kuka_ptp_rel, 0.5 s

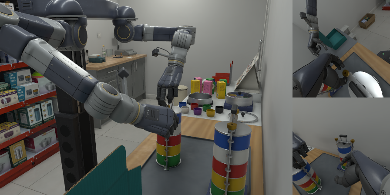R joints 79 95 -125 93 0 35 125, 446 -259 288, -8 71 -70, 98 20 9, 24, tips 15 19 125, 15 74 125, 6 43 74, -10 40 66, -21 39 59. L joints 16 86 -93 91 99 -60 -27, 393 -71 299, 2 12 -99, 16 98 12, 30, tips 15 -24 124, 24 -69 126, 6 -69 125, -10 -40 66, -21 -39 60. Torso joints 783. Base. Camera 660 -882 575, -38 88 -29, 92 39 -2

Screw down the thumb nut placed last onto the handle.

R: PTP_REL {A1 -0.02, A2 -0.03, A3 -0.01, A4 -0.08, A5 0.01, A6 0.05, A7 -0.01}
R: GRIP(24.1)
L: PTP_REL {A1 -1.72, A2 6.11, A3 -5.76, A4 12.55, A5 -29.89, A6 0.16, A7 70.30}
L: GRIP(30.0)
